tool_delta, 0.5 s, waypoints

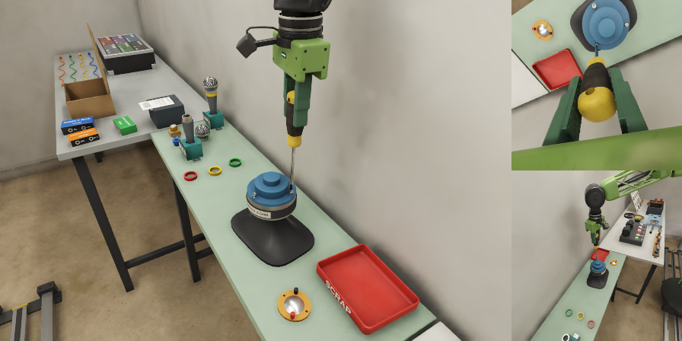R 62 245 506, 0 100 0, -29 0 96, 32. Base. Camera 530, -1 57 82, 100 2 0

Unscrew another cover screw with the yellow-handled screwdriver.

R499500500500500592468 B500500500
